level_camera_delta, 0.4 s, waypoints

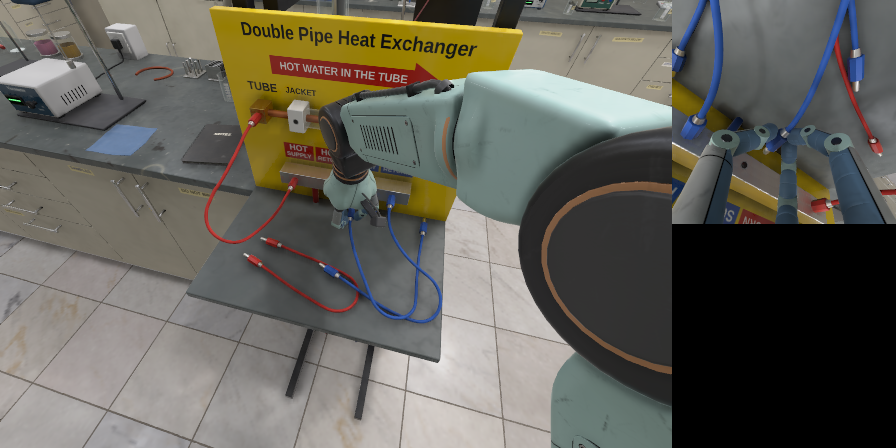R 27 462 430, 2 97 23, -100 2 0, 9, tips 0 -16 146, 8 8 143, -4 9 142. Base. Head 14 49. Camera 1459, 0 75 66, 100 0 0

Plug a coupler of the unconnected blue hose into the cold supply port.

R504487504500516500491t500518491i487489491m509487492
